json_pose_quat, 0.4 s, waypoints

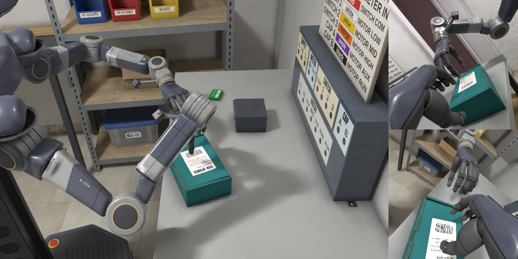R 515 -136 931, -4 5 -100, 24 97 4, 69, tips 15 10 124, 21 84 126, 5 104 125, -12 84 122, -27 86 109. L 514 1 918, 8 -62 -78, -10 77 -62, 63, tips 15 -9 124, 21 -84 125, 4 -90 124, -13 -84 122, -27 -85 109. Base. Camera 309 -942 1614, 21 77 -61, 95 -29 -4
{"right": {"position": [0.515, -0.136, 0.931], "rotation": [0.021, -0.119, -0.992, -0.022], "gripper": 0.069, "thumb": [0.015, 0.010, 0.124], "index": [0.021, 0.084, 0.126], "middle": [0.005, 0.104, 0.125], "ring": [-0.012, 0.084, 0.122], "little": [-0.027, 0.086, 0.109]}, "left": {"position": [0.514, 0.001, 0.918], "rotation": [0.020, -0.062, 0.942, -0.330], "gripper": 0.063, "thumb": [0.015, -0.009, 0.124], "index": [0.021, -0.084, 0.125], "middle": [0.004, -0.090, 0.124], "ring": [-0.013, -0.084, 0.122], "little": [-0.027, -0.085, 0.109]}, "base": [0.000, 0.000, 0.000]}

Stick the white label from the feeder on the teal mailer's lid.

{"right": {"position": [0.501, -0.204, 0.961], "rotation": [0.015, -0.210, -0.974, -0.086], "gripper": 0.061, "middle": [0.004, 0.084, 0.126], "ring": [-0.012, 0.085, 0.122]}, "left": {"position": [0.485, 0.030, 0.960], "rotation": [0.068, -0.187, 0.918, -0.344], "gripper": 0.060, "index": [0.021, -0.084, 0.126], "middle": [0.004, -0.086, 0.125], "ring": [-0.013, -0.085, 0.122], "little": [-0.027, -0.087, 0.109]}, "base": [0.001, 0.000, 0.000]}
